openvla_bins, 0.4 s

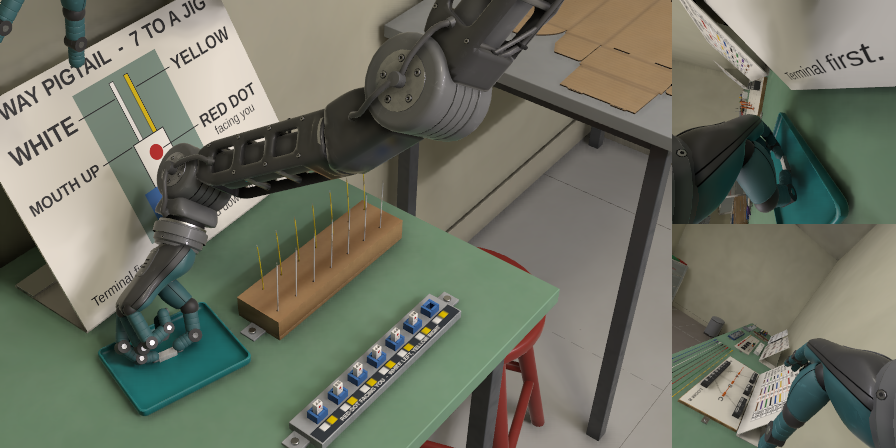R -304 -166 1034, -26 90 35, -61 13 -78, 96, tips 15 -12 123, 21 106 124, 4 106 125, -13 107 122. L -201 164 1261, 33 94 9, 86 -34 38, 9, tips 17 -29 106, 18 -63 108, 6 -43 68, -10 -40 61. Base. Camera 941, -1 -77 -64

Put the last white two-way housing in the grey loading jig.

128 128 128 128 128 128 255 128 128 128 128 128 128 128 128 128 128 128 128 128 125 126 130 127 129 14 128 128 128 128 128 128 128 128 127 128 127 127 128 128 128
